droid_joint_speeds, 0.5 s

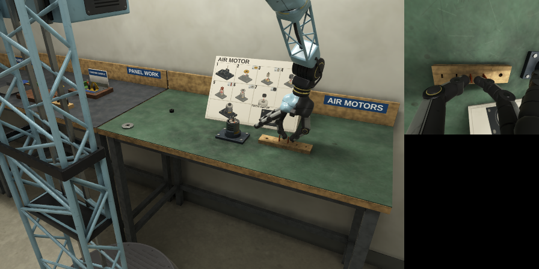R joints 70 92 40 71 -62 44 -106, 572 -492 50, -1 13 -99, -5 99 13, 9, tips 0 -17 176, 30 125 157, 0 15 178, -30 125 157. Torso joints 919. Camera -506 -778 625, 75 47 -47, 53 -85 -2

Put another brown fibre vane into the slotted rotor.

[0.00, 0.00, 0.00, -0.01, 0.00, 0.00, 0.00, 1.00, 0.000, 0.010, 0.000, 0.000, 0.000, 0.000, 0.000, -0.010, 0.000, 0.000, 0.000, 0.000, 0.000]
